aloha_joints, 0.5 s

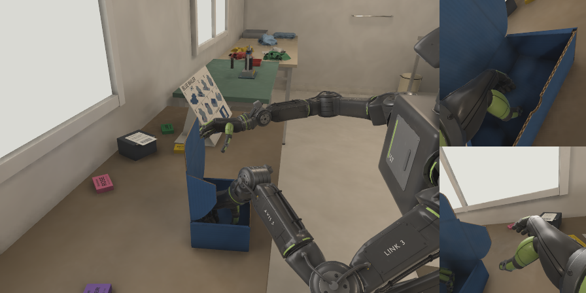R joints 64 56 -70 91 78 -11 51, 633 -189 951, 33 78 -53, 93 -16 34, 85, tips 15 -3 124, 21 96 125, 4 97 125, -13 97 122, -27 94 107. L joints 50 24 -50 96 39 -77 25, 544 62 817, 0 0 -100, -90 44 0, 44, tips 16 -17 124, 21 -75 125, 4 -76 125, -12 -78 122, -27 -79 109. Torso joints 340. Base. Camera 417 798 1435, 16 -88 -44, -98 -18 0
[0.881, 0.419, -0.878, 1.680, 0.674, -1.350, 0.439, 0.46, 0.016, -0.017, 0.124, 0.021, -0.075, 0.125, 0.004, -0.076, 0.125, -0.012, -0.078, 0.122, -0.027, -0.079, 0.109, 1.123, 0.978, -1.221, 1.580, 1.362, -0.192, 0.889, 0.88, 0.015, -0.003, 0.124, 0.021, 0.096, 0.125, 0.004, 0.097, 0.125, -0.013, 0.097, 0.122, -0.027, 0.094, 0.107, 0.340, 0.000, 0.000, 0.000]

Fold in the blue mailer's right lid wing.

[0.873, 0.415, -0.889, 1.663, 0.674, -1.349, 0.434, 0.51, 0.015, -0.016, 0.124, 0.021, -0.081, 0.126, 0.004, -0.080, 0.126, -0.012, -0.077, 0.122, -0.028, -0.080, 0.109, 1.004, 0.722, -0.954, 1.359, 1.001, -0.376, 1.469, 0.88, 0.014, -0.004, 0.124, 0.021, 0.097, 0.125, 0.004, 0.097, 0.125, -0.013, 0.097, 0.122, -0.027, 0.097, 0.106, 0.339, 0.000, 0.000, 0.000]
